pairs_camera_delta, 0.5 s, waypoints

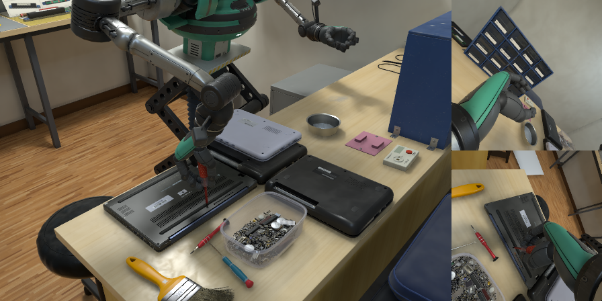R -46 67 865, 32 79 52, -91 10 40, 10, tips 16 32 124, 25 58 125, 6 56 124, -10 44 56, -22 42 50. L 373 -357 1317, -19 52 -83, -98 -5 20, 42, tips 15 -18 124, 23 -75 126, 6 -75 125, -10 -40 66, -21 -39 60. Base. Camera 584, -2 -86 -51

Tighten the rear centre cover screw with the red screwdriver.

R: position x=+2 y=+3 z=+2 rotation rx=+0.6 ry=+18.1 rz=+11.1 grip=-9 thumb thumb_x=+2 thumb_y=+16 thumb_z=-5 index index_x=-2 index_y=-10 index_z=-4 middle middle_x=+0 middle_y=-5 middle_z=-2 ring ring_x=+0 ring_y=+0 ring_z=+0 little little_x=+0 little_y=+0 little_z=+0 | L: position x=+0 y=+0 z=-1 grip=+1 thumb thumb_x=+0 thumb_y=+0 thumb_z=+0 index index_x=+0 index_y=+0 index_z=+0 middle middle_x=+0 middle_y=+0 middle_z=+0 ring ring_x=+0 ring_y=+0 ring_z=-1 little little_x=+0 little_y=+0 little_z=+0 | base forward=+0 left=+0 turn_left=+0.0
